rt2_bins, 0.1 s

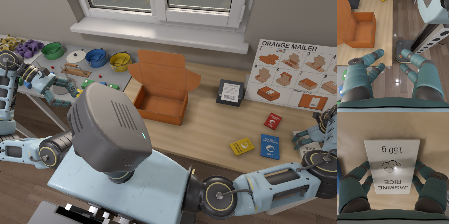R 472 -606 14, 0 0 -100, 24 -97 0, 87, tips 19 -52 131, 19 51 130, -19 51 131, -19 -53 131. L 275 364 270, 0 -71 -71, -100 0 0, 34, tips 18 25 131, 19 -25 130, -19 -26 131, -19 26 131. Base. Camera -52 -188 821, 54 23 -81, 30 -95 -7

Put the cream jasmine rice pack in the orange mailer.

0 128 128 128 128 128 128 98 128 136 128 128 117 127 128 118 127 128 139 127 128 128 128 128 128 128 175 128 128 128 128 128 128 128 128 128 128 128 128 128 128 128
